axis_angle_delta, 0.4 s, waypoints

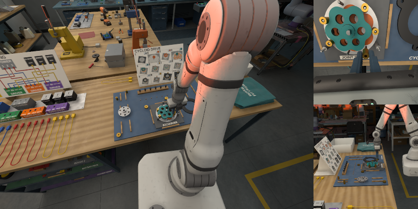R 409 -23 91, 1 0 -100, 19 -98 0, 15. Base. Head -6 52. Camera -2 141 708, 61 -7 -79, -11 -99 0

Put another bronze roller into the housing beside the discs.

position: -0.2 -0.1 -0.4; rotation: -0.55 0.84 0.02 0.2; gripper: 0.0
base: 0.0 0.0 0.0
